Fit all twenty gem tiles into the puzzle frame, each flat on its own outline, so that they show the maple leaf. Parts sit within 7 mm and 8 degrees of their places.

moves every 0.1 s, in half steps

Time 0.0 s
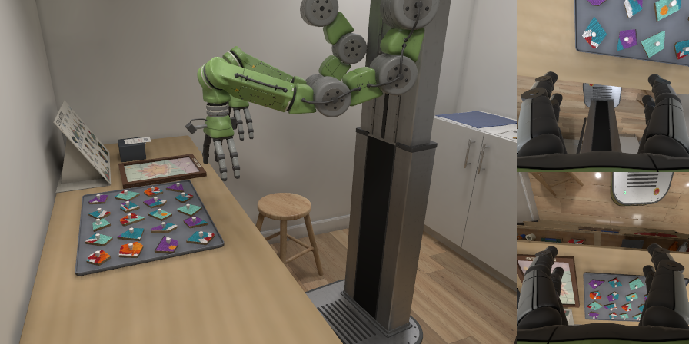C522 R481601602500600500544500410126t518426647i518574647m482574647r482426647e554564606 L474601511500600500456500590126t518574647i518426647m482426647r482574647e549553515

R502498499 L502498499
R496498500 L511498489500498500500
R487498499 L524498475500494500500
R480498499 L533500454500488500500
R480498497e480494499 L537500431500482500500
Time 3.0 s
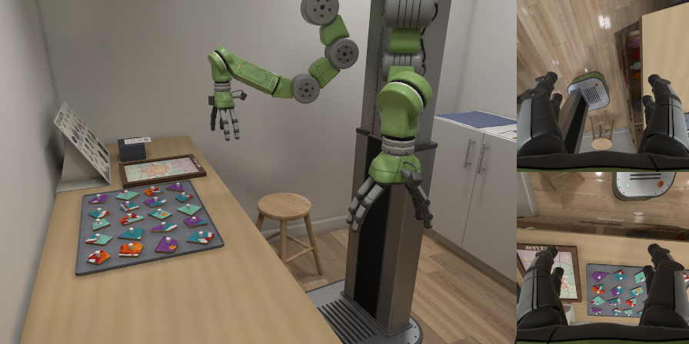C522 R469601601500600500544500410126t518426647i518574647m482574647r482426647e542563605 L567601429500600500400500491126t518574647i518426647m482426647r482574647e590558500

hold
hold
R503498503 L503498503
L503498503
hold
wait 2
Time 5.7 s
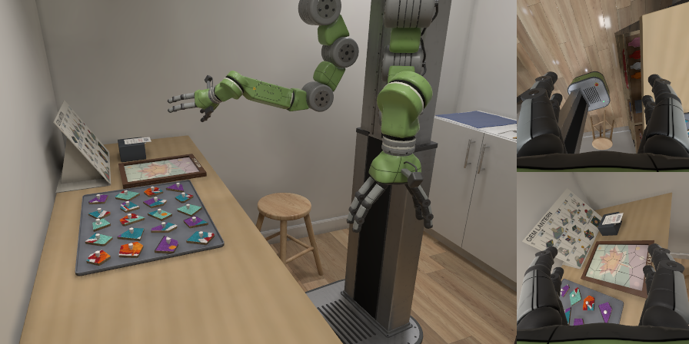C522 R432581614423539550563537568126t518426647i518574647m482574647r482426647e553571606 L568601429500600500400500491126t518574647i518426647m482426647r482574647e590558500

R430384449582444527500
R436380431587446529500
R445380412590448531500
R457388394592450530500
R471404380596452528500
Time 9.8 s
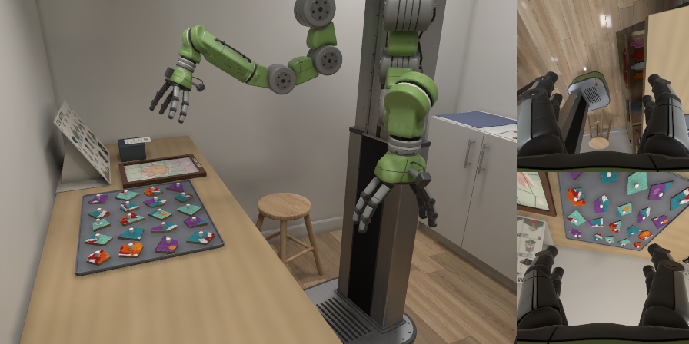C522 R425574563460587470561501421126t518426647i518574647m482574647r482426647e517554600 L571601432499600500401499485126t518574647i518426647m482426647r482574647e588559503

B528454555
B529452557
B527456552
B521465541
B513478527
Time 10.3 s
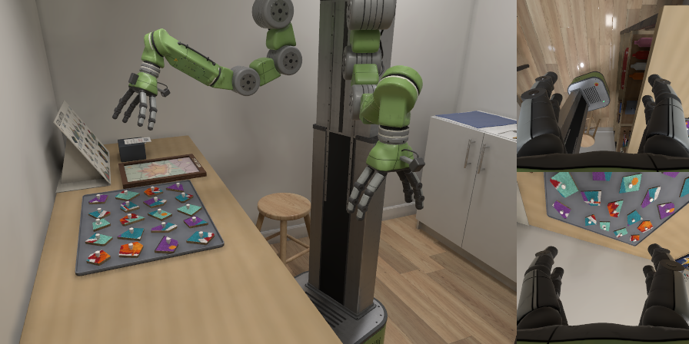C522 R402577548467587463574499433126t518426647i518574647m482574647r482426647e490554599 L570600444501600500406500467126t518574647i518426647m482426647r482574647e578559517

hold
hold
hold
hold
hold
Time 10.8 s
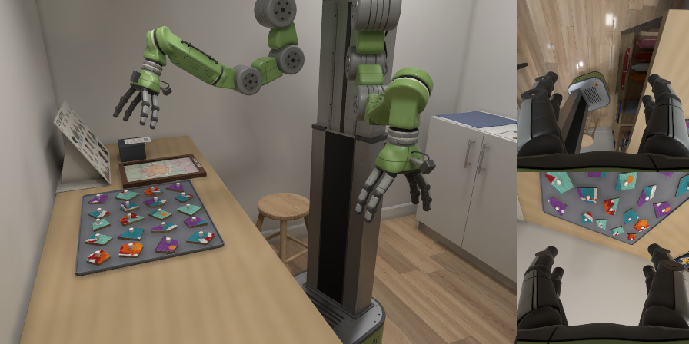C522 R406575545467587463575500433126t518426647i518574647m482574647r482426647e488554599 L574601444499600500406499466126t518574647i518426647m482426647r482574647e577559518

hold
hold
hold
hold
hold
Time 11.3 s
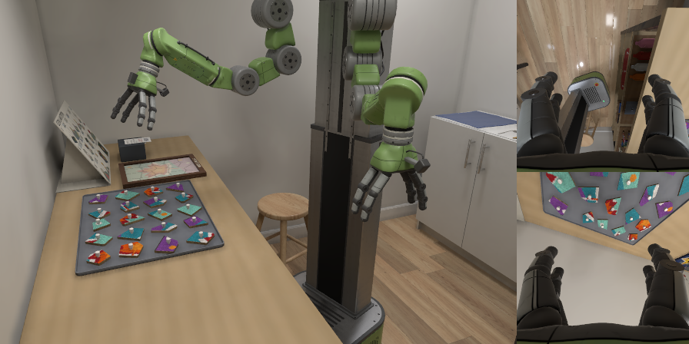C522 R404575546467587463575500433126t518426647i518574647m482574647r482426647e487554599 L572601444500600500406500466126t518574647i518426647m482426647r482574647e577559518

hold
R501504502 L501504502
R498518501e497518499 L498516501e499518498
R498534501e497534499 L498532501e499534498
R501546502e500544500 L499546503e500546500
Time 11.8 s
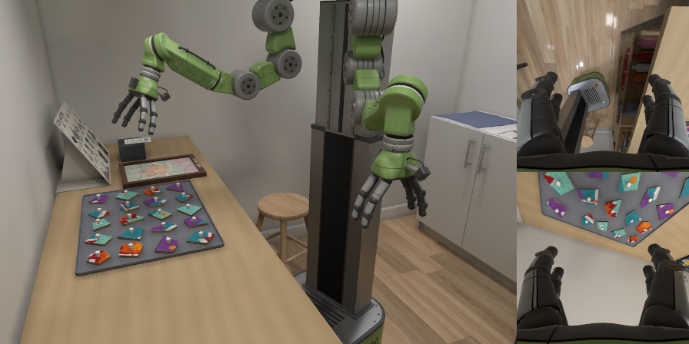C522 R404581545467587463575500433126t518426647i518574647m482574647r482426647e487558599 L572606444500600500406500466126t518574647i518426647m482426647r482574647e577562518

R501554502e503548501 L501554502e501550502
R503552503e503550501 L503552503e501550502
R503546503e500548500 L503546501e500548500
R501542502e499546498 L501542502e499546498
R501544502e497544499 L501542502e499544498
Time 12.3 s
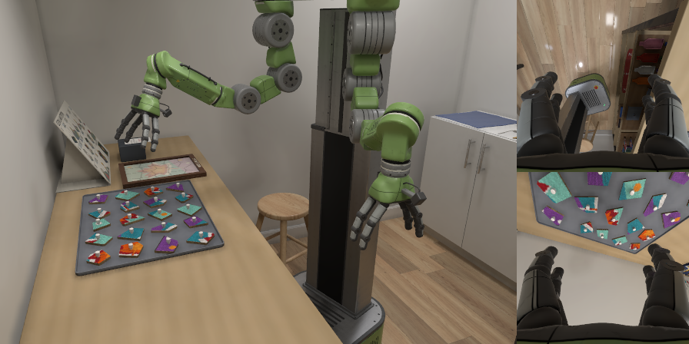C522 R404592545467587463575500433126t518426647i518574647m482574647r482426647e488570599 L573618444500600500406500466126t518574647i518426647m482426647r482574647e577575518

R501542502e499544498 L501542502e500544500
R501542502e500544500 L501542502e500544500
R501536502e497542499 L503536501e499540498
R501524502e495532498 L503524501e499530498
hold
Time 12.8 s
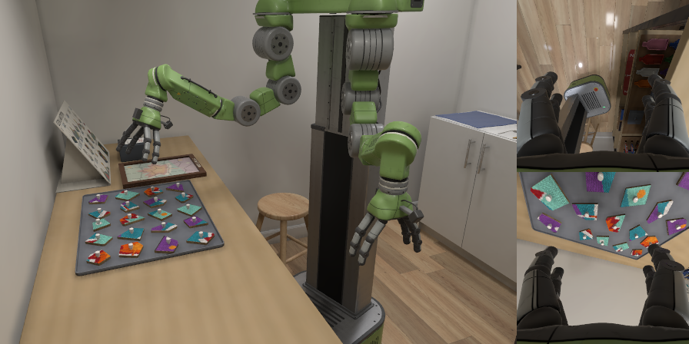C522 R404603545467587463575500433126t518426647i518574647m482574647r482426647e488581599 L573628444500600500406500466126t518574647i518426647m482426647r482574647e577585518

hold
hold
hold
hold
R513500490500496500500t500504500i500496500m500496500r500504500
R523500476500492500500t500509500i500491500m500491500r500509500
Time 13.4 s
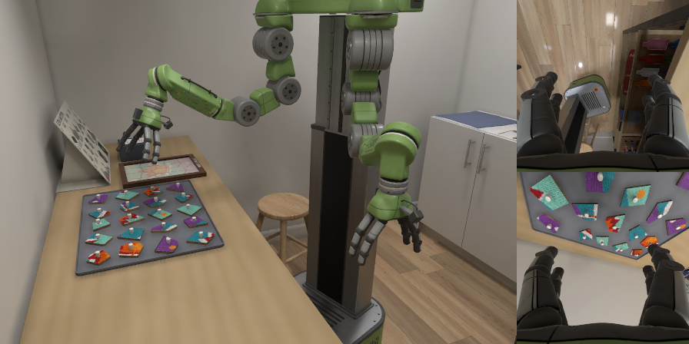C522 R405603545467587463575500434126t518427647i518573647m482573647r482427647e488582599 L573628444500600500406500466126t518574647i518426647m482426647r482574647e577586518

R534500462500490500500t500512500i500489500m500489500r500512500
R541502453500488500500t500510500i500489500m500489500r500511500
R546522449500482500500t500507500i500489500m500489500r500511500
R544548450498480501500t500505500i500489500m500489500r500511500
R534572462498480501500t500505500i500489500m500489500r500511500
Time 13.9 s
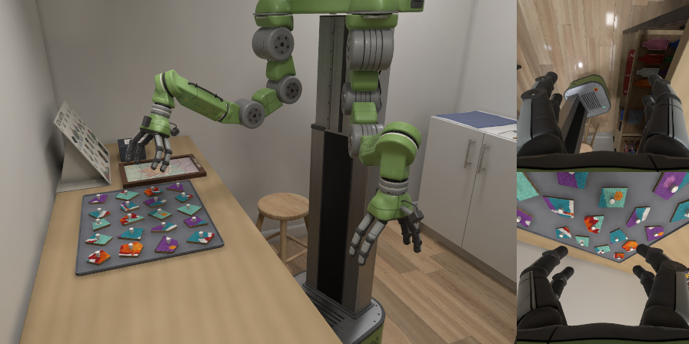C522 R415608532472587459583500445097t518442647i518555647m482555647r482445647e492584597 L573628444500600500406500466126t518574647i518426647m482426647r482574647e577586518

R521584478498480501500t500506500i500489500m500489500r500511500
R511580491500480500500t500507500i500489500m500489500r500511500
R507568497500484500500t500508500i500489500m500489500r500511500
R504554499498488501500t500509500i500489500m500489500r500511500
R503540501498492501500t500509500i500488500m500488500r500512500
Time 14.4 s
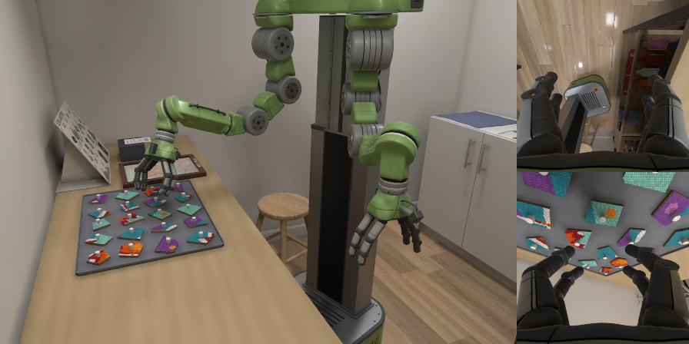C522 R419627529479587455591500458069t518453647i518539647m482539647r482462647e494590599 L573628444500600500406500466126t518574647i518426647m482426647r482574647e577586518

R501522502t500509500i500488500m500488500r500512500
R501506502500498500500t500509500i500487500m500487500r500513500
Rt500512500i500487500m500487500r500513500
Rt500512500i500493500m500493500r500506500
Rt500513499i500494499m500494499r500506499
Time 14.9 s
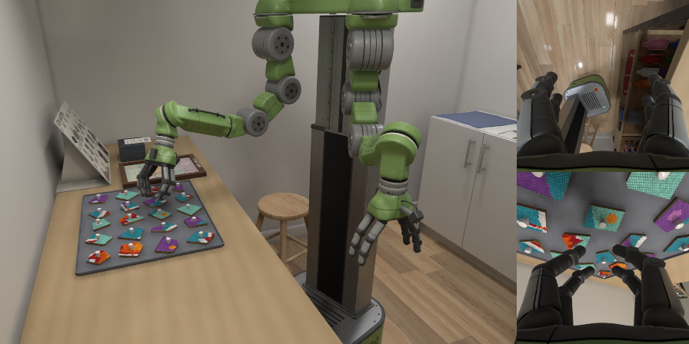C522 R419630528480587454592500460038t518468647i518522647m482522647r482478647e494591599 L573628444500600500406500466126t518574647i518426647m482426647r482574647e577586518

Rt500513499i500496499m500496499
Rt500506498i500489497m500489497r500511497
Rt500501500i500498500m500498500r500502500
Rt500501500
Rt500509498i500490496m500490496r500510496
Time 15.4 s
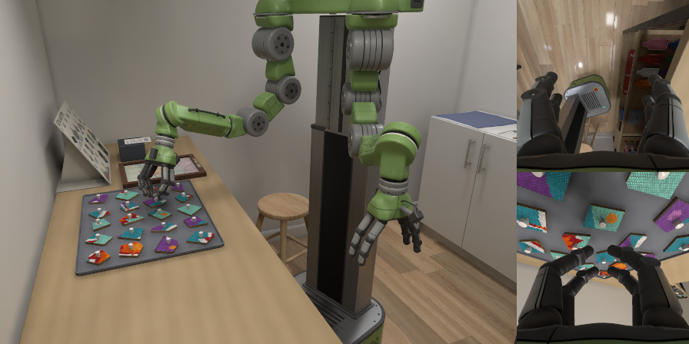C522 R419630528480587454592500460019t518480646i518515646m482515646r482485646e494591599 L573628444500600500406500466126t518574647i518426647m482426647r482574647e577586518

Rt500500501i500502501m500502501r500498501
Rt500501500i500499500m500499500r500501500
R501506504500498500500t500498501i500507502m500507502r500493502
R502518506500494500500i500504501m500504501r500496501
R505530507500490500500t500500501
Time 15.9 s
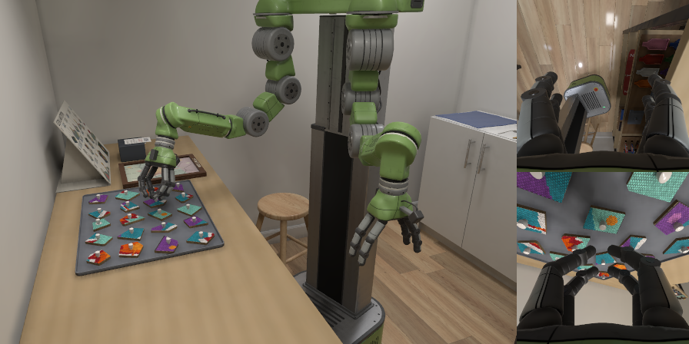C522 R419631529481587454592500462017t518483646i518516646m482516646r482484646e494591599 L573628444500600500406500466126t518574647i518426647m482426647r482574647e577586518

R506534509500488500500
R503532507500490500500
R502532506
R501528502
R501524502
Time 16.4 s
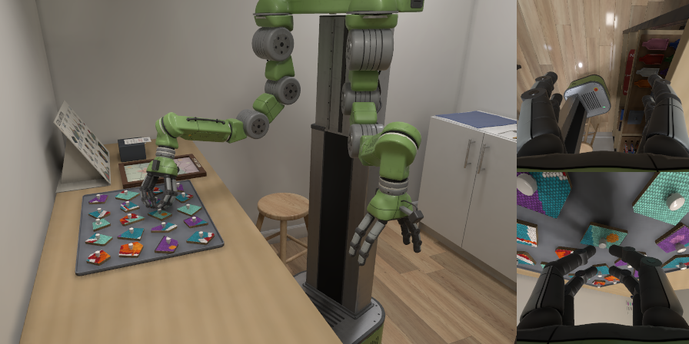C522 R420640530484587453595500468018t518483647i518517646m482517647r482483647e495594600 L573628444500600500406500466126t518574647i518426647m482426647r482574647e577586518

R501514502t500506500i500495500m500495500r500505500
R503510503
R501504502i500495500m500495500r500505500
Rt500503499i500496499m500496499r500504499
R501500502t500505497i500493497m500494497r500506497
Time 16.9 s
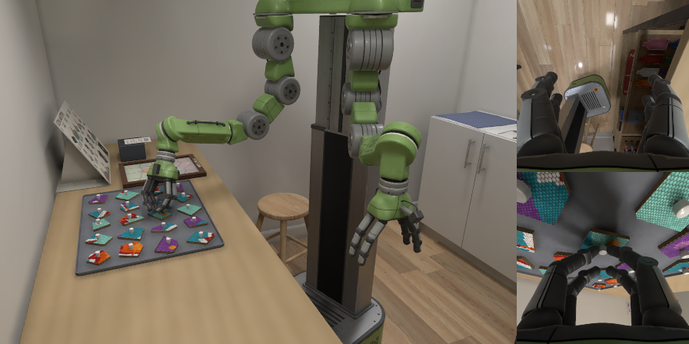C522 R419643530484587453595500468009t518488647i518513647m482511646r482488646e495594600 L573628444500600500406500466126t518574647i518426647m482426647r482574647e577586518

Rt500504498i500494497m500496498r500504498
R501498502t500505499i500493498m500496499r500504499
R501492502t500505499
R501484502
R501476502
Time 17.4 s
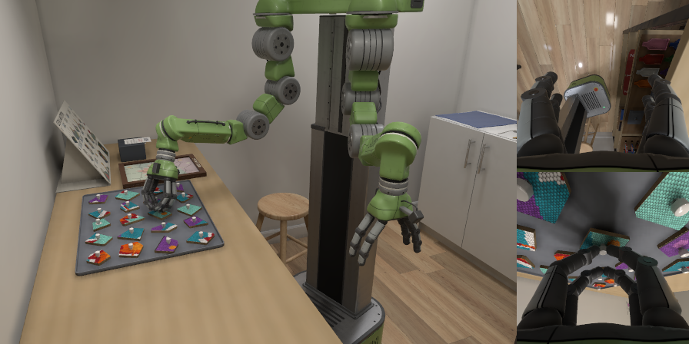C522 R419641530484587453595500468008t518489647i518513647m482507645r482493645e495594600 L573628444500600500406500466126t518574647i518426647m482426647r482574647e577586518

R501468502t500504499i500494498m500500499r500500499
R501462502t500503499i500495498m500501500r500499500
R500468500t500502499i500496499m500502501r500498501
R500484500i500497499m500502501r500498501
R501494502
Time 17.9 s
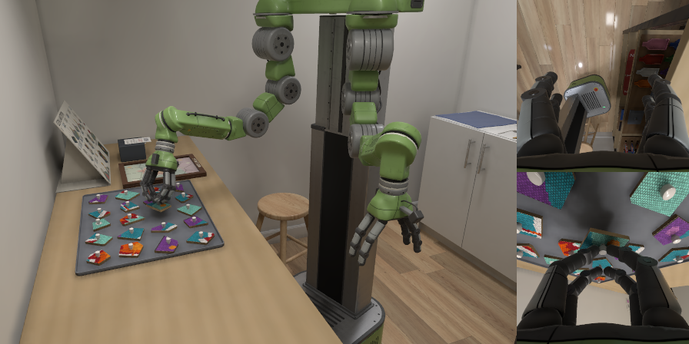C522 R419634530484587453595500468008t518488647i518513647m482509645r482491645e494592599 L573628444500600500406500466126t518574647i518426647m482426647r482574647e577586518

hold
Rt500503499i500496498
R497494510500506500500t500504499i500494498m500498500r500502500
R488482524500516500500t500504498m500498499r500502499
R477478544498526501500t500505498i500494498m500498499r500502499
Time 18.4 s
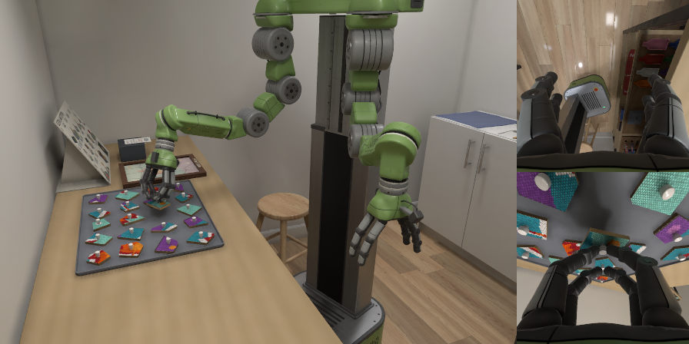C522 R419633531483587454594500465008t518489647i518513647m482509646r482491646e495592600 L573628444500600500406500466126t518574647i518426647m482426647r482574647e577586518

R467480563498536501500t500504499
R456488584500544500500t500503499i500495498m500501500r500499500
R449490598500552500500
R446496606500556500500
R443498609500558500500i500496499m500501501r500499501
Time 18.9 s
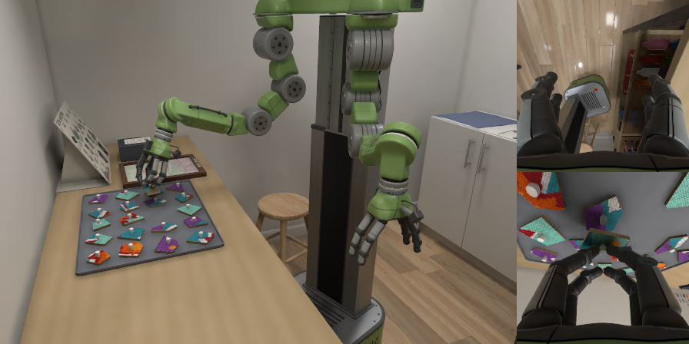C522 R406630554465586464571499429008t518489647i518513647m482508645r482492645e498592605 L573628444500600500406500466126t518574647i518426647m482426647r482574647e577586518

R444500611502560499500i500495498m500499500r500501500
R444500613502560499500t500504498
R444498613501560502500m500499500r500501500
R445498615501560502500t500503499
R448500616503560501500
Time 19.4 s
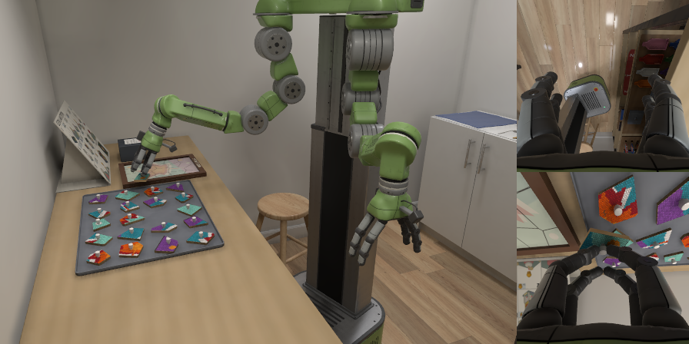C522 R392630581452587484530499405008t518489647i518513647m482508645r482492645e495591607 L573628444500600500406500466126t518574647i518426647m482426647r482574647e577586518

R447500614502560499500
R449500613501562502500
R450498615501562502500i500496499m500501500r500499500
R450500615502560499500t500503499i500497499
R450498615502560499500m500502500r500498500
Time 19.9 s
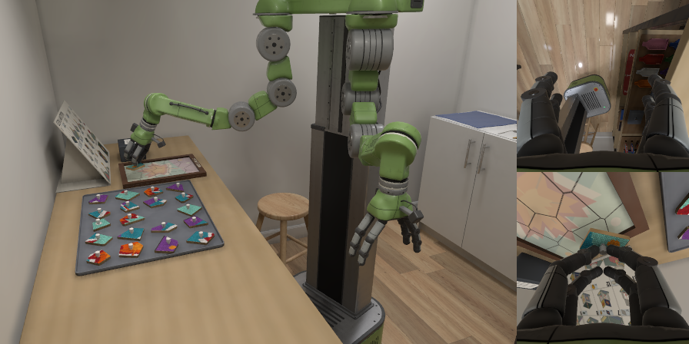C522 R377630614452587514471499404008t518488647i518513647m482508645r482491645e483588610 L573628444500600500406500466126t518574647i518426647m482426647r482574647e577586518

R453502614503560501500t500502499
R455504609503558501500
R463508595503550501500t500504499i500494498m500498500r500502500
R469512577501542502500t500505498i500492497m500496499r500504499
R479520556500532500500t500506498m500496499r500504499
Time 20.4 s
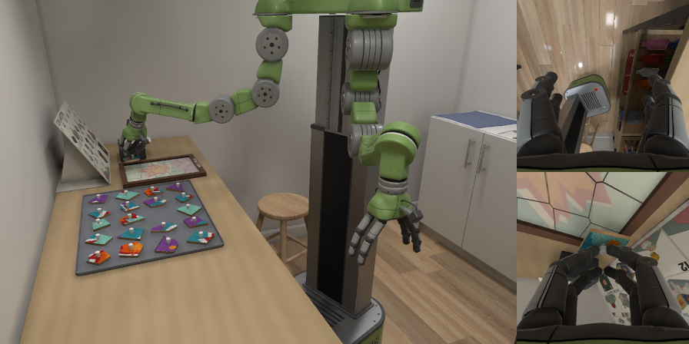C522 R367632639463587534433500426008t518489647i518513647m482509645r482491645e466581614 L572628444500600500406500466126t518574647i518426647m482426647r482574647e577586518

R489524532500522500500t500505498i500493497m500498499r500502499
R496522512503512501500t500504498i500495498m500501500r500499500
Rt500503499i500496499
R502500499500500500500t500502499m500502501r500498501
Rt500503499m500501500r500499500
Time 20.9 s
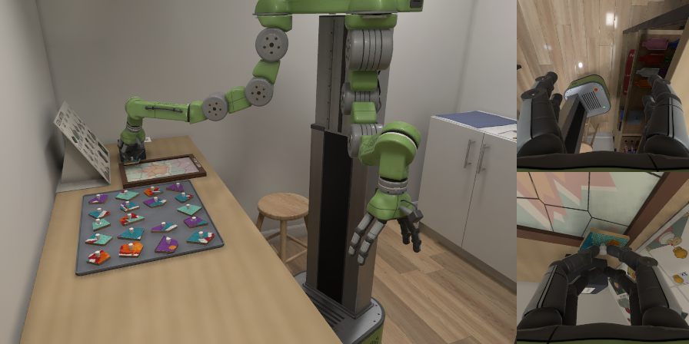C522 R365637645468586539423500436008t518489647i518513647m482508645r482492645e462580615 L572628444500600500406500466126t518574647i518426647m482426647r482574647e577586518

Ri500495498
R502500499
R505506496501500502500m500499500r500501500
R505508496t500504499i500494498m500498500r500502500
R505508496t500505498i500493497
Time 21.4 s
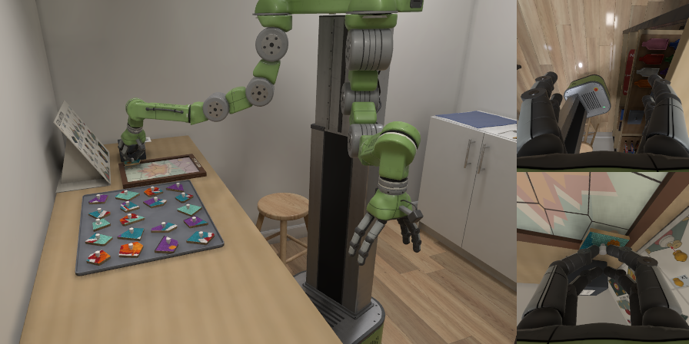C522 R365638645468586539423500436008t518488647i518512647m482508645r482492645e463581615 L572628444500600500406500466126t518574647i518426647m482426647r482574647e577586518

R502506499i500494498
R503510501t500504498i500495498m500501500r500499500
R501508502t500503499i500496499
R499506503t500502499m500502500
R499504503i500497499r500499501
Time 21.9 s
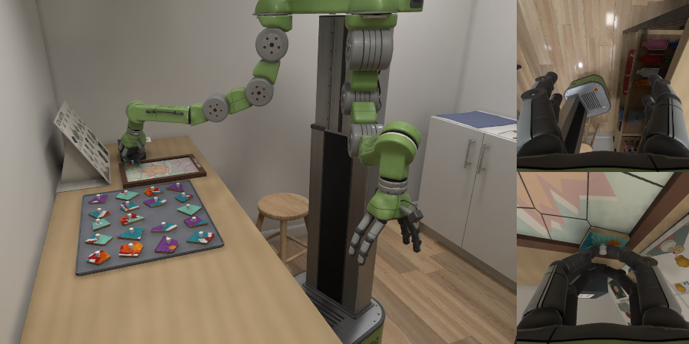C522 R365640645467586539423499436008t518489647i518513647m482508645r482492645e462581615 L572628444500600500406500466126t518574647i518426647m482426647r482574647e577586518

hold
Rt500501499i500498499
R500498500t500501500i500499500m500499500r500501499
R500500500t500499500i500501500m500501500r500500499
Rt500498500i500502500r500498499
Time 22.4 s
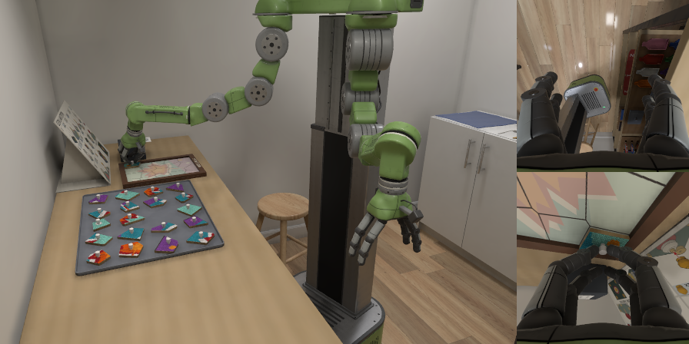C522 R365641645467586539423500436010t518488647i518513647m482509645r482492645e462581615 L573628444500600500406500466126t518574647i518426647m482426647r482574647e577586518

Rt500498500i500503500m500503500r500497500
Rt500497500i500503500m500503500r500496500
R503498501t500496500i500503500m500505501r500495501
Rm500505501r500495501
Rt500499500
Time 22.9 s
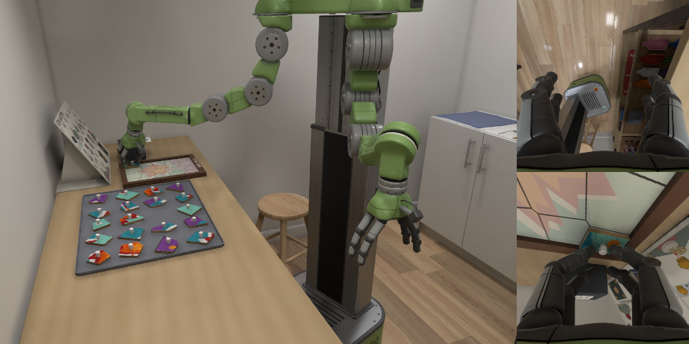C522 R365641645467586539423500436018t518483647i518517647m482514646r482486646e462581615 L572628444500600500406500466126t518574647i518426647m482426647r482574647e577586518

R502488499
R504468499r500498501
R509458485500488500500
R520464464500472500500m500501500e536520492
R528476441502456499500i500499500
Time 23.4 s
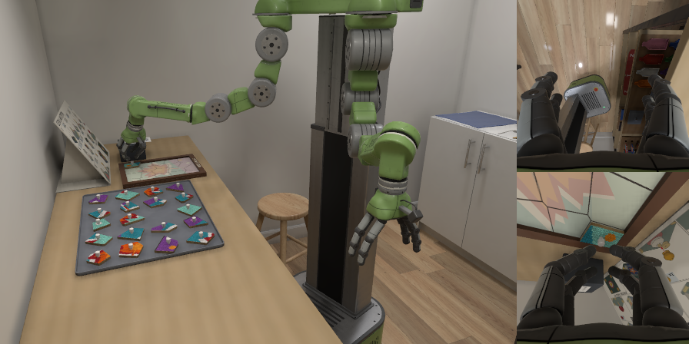C522 R366635641464586535429499429018t518483647i518518647m482516646r482483647e466582614 L572628444500600500406500466126t518574647i518426647m482426647r482574647e577586518

R535488426502444499500
R538494413500436500500
R541498408497434499500
R537500405499432498500
R533500405500430500500
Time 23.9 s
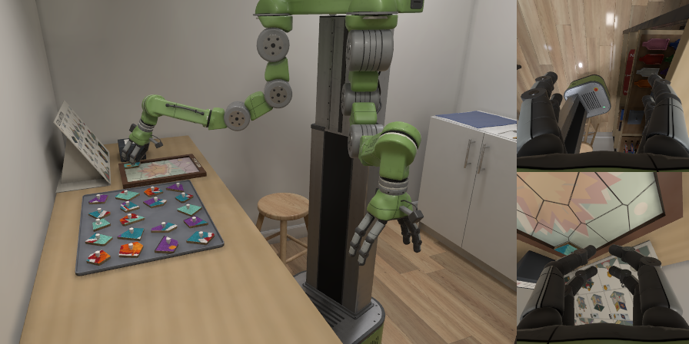C522 R375633618451586512478500403018t518483647i518517647m482517646r482483647e482589611 L573628444500600500406500466126t518574647i518426647m482426647r482574647e577586518

R528500404500430500500
R525500401497430499500
R516500401499430498500
R506498398499430498500
R502500398499432498500
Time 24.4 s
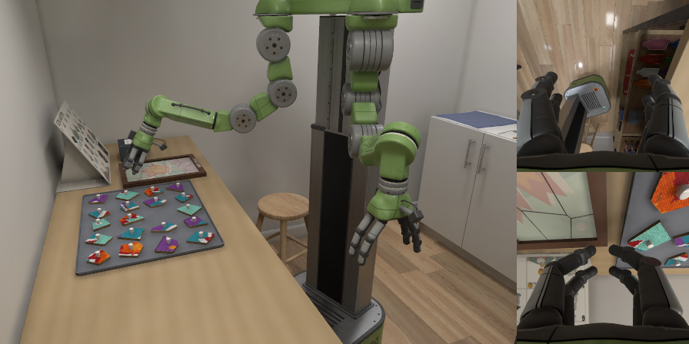C522 R380633592454587481539501408017t518483647i518517647m482517646r482483647e485590609 L573628444500600500406500466126t518574647i518426647m482426647r482574647e577586518

R500500403497434499500
R500500414497440499500
R499502427498448501500
R502510445500460500500
R502518462500472500500
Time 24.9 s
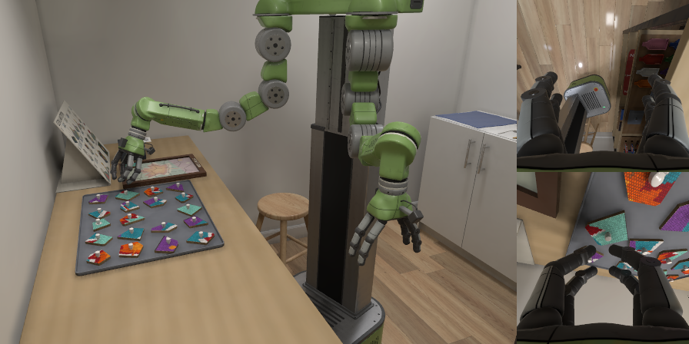C522 R380634570469587461578501438017t518483647i518517647m482517646r482483647e476587606 L573628444500600500406500466126t518574647i518426647m482426647r482574647e577586518

R503516480499484498500
hold
R500500500498498501500
hold
hold
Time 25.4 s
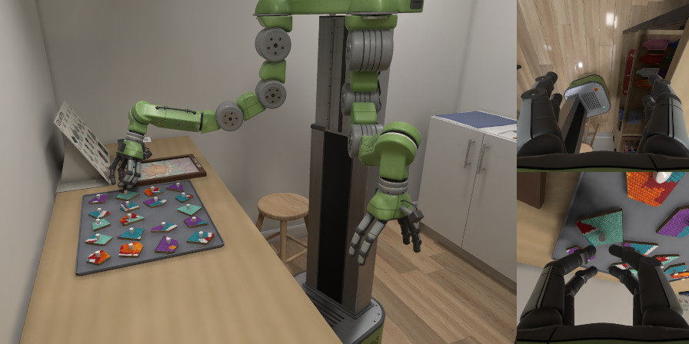C522 R381636567472587458583500444017t518483647i518517647m482517646r482483647e474587605 L573628444500600500406500466126t518574647i518426647m482426647r482574647e577586518

hold
R503512501
R503526503
R503528503
R501522502t500504500i500496500m500498501r500504500
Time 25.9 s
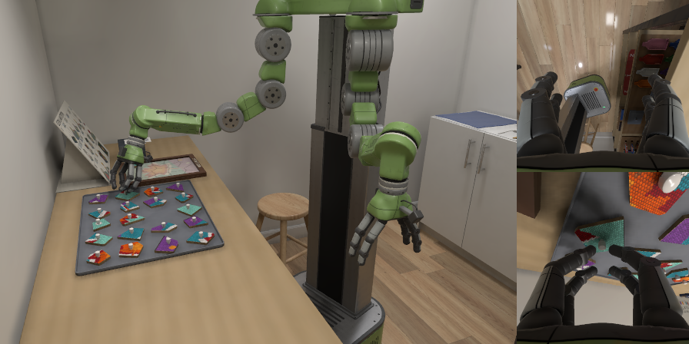C522 R381641567472587458583500444017t518483647i518517647m482517646r482483647e474588605 L573628444500600500406500466126t518574647i518426647m482426647r482574647e577586518

R501514502t500506500i500494500m500496501r500506500
R501508502m500495500
Rt500503499i500497499m500497499r500503499
Rt500505497i500492496m500493497r500507497
Rt500504498i500493497m500495498r500505498
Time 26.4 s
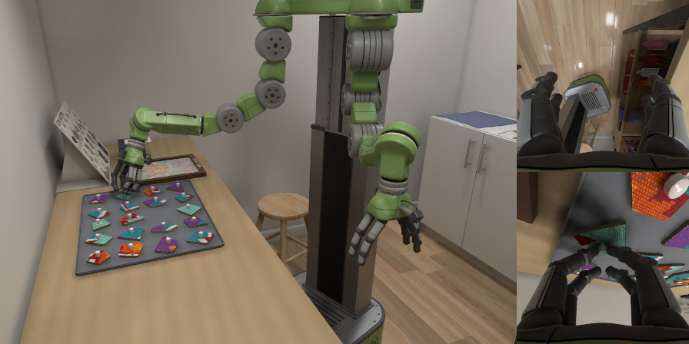C522 R381643567472587458583500444008t518488646i518512647m482510645r482491645e474589605 L573628444500600500406500466126t518574647i518426647m482426647r482574647e577586518

Rt500505498i500492497m500495498r500505498
R503494501
R503488501t500506498
R502480499
R500470500
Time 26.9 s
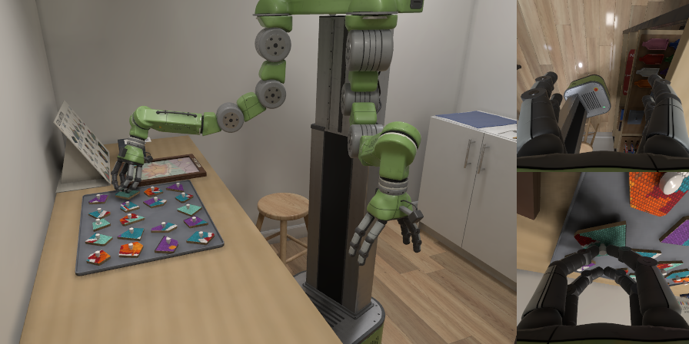C522 R381640567472587458583500444008t518488647i518512647m482508644r482493644e474588605 L573628444500600500406500466126t518574647i518426647m482426647r482574647e577586518

R501464502
R501462502
R503474501
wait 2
R500498500
R501498502500502500500
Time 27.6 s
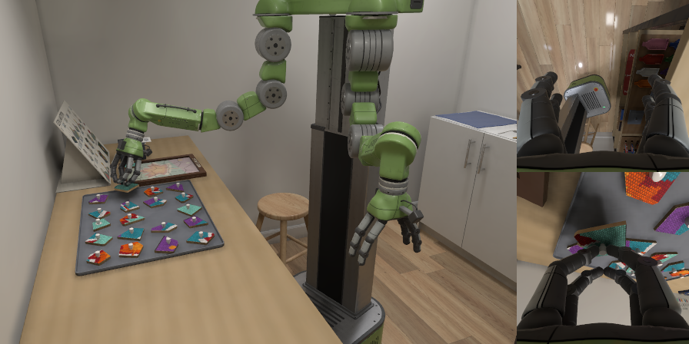C522 R381634567472587458583500444008t518489647i518512647m482508644r482493644e474587605 L573628444500600500406500466126t518574647i518426647m482426647r482574647e577586518

R501496513500512500500
R502494525500524500500
R502494538500536500500
R504494546500546500500
R503492555500556500500
